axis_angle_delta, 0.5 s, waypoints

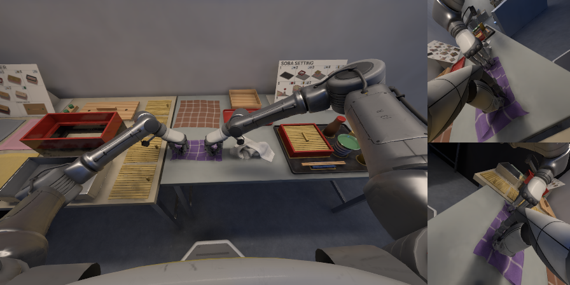R 573 -26 842, 0 0 -100, 0 100 0, 0, tips 18 45 133, 25 60 135, 6 54 134, -11 55 132. L 586 143 841, 0 -1 -100, 0 100 -1, 0, tips 18 -47 133, 25 -61 136, 6 -58 135, -11 -55 132. Base. Head -3 50. Camera 133 -3 1454, 64 -3 -77, -5 -100 0

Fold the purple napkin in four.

right position: -0.1 -0.5 -0.3; rotation: 0.98 -0.19 0.07 1.5; gripper: 4.3; thumb: -0.4 -2.2 0.1; index: 0.0 2.0 0.0; middle: 0.1 2.7 0.2; ring: 0.0 2.5 0.0
left position: -0.1 0.3 -0.2; rotation: -0.99 -0.01 0.11 1.8; gripper: 4.2; thumb: -0.4 2.6 0.1; index: 0.0 -1.9 0.0; middle: 0.0 -2.1 0.0; ring: 0.0 -2.5 0.0
base: 0.0 0.0 0.0
head: 0.1 0.0
